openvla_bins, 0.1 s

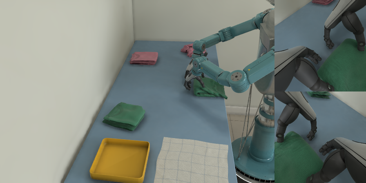R 400 -86 1891, 42 88 24, -91 41 8, 80, tips 15 0 125, 21 94 125, 4 94 125. L 381 -32 1804, 48 70 53, 80 -10 -59, 80, tips 15 0 125, 21 -94 125, 4 -94 125. Base. Camera 966, -4 -86 -52

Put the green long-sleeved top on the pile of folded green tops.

128 130 129 128 128 128 211 128 128 128 128 128 128 128 128 128 128 130 129 128 128 128 211 128 128 128 128 128 128 128 128 128 128 128 128
